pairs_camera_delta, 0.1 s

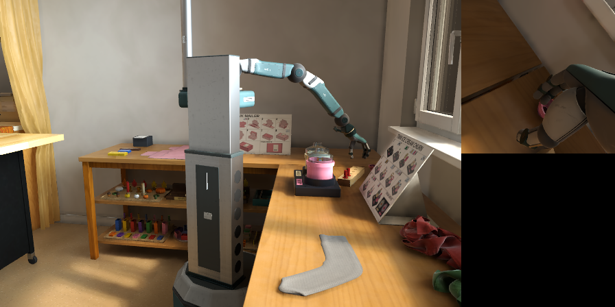R 706 15 1998, 1 98 19, 99 -3 14, 56, tips 15 11 124, 21 82 125, 4 82 125. Base. Camera 1224, -1 -98 -19

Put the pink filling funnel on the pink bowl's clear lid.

position x=+0 y=+0 z=+0 rotation rx=+0.1 ry=-0.1 rz=+0.0 grip=+1 thumb thumb_x=+0 thumb_y=+0 thumb_z=+0 index index_x=+0 index_y=+0 index_z=+0 middle middle_x=+0 middle_y=+0 middle_z=+0 | base forward=+51 left=-2 turn_left=-4.8
